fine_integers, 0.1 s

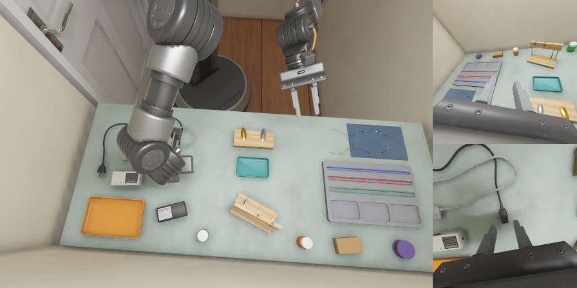R 492 -558 67, -16 12 -98, 61 80 0, 36. L 642 -196 201, 79 -38 -48, -59 -69 -43, 36. Camera 692 -581 753, -25 23 -94, 66 75 1
49191,-55759,6655,-9430,-27933,-925,3620,64243,-19585,20115,-23792,12328,-15793,3588

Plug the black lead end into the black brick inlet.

49206,-55780,6077,-9444,-27935,-924,3620,64261,-19610,19542,-23795,12324,-15793,3587
